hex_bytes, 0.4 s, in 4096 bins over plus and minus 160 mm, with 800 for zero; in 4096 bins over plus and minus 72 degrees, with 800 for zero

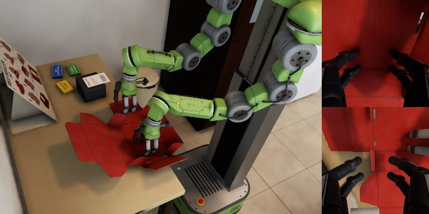R -59 934 934, -11 99 -9, 47 -3 -88, 51, tips 19 -33 147, 18 33 146, -18 33 146, -18 -33 147. L 36 1040 806, -19 98 -9, 45 1 -89, 61, tips 18 38 147, 18 -39 147, -18 -37 147, -18 38 147. Base. Camera 1062, 8 70 71, 99 -11 0

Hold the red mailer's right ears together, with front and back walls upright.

84E7B4A0B800800800997800800800800800800800800800800800800800800800800800800800800800800800811802800800800800800800800800800
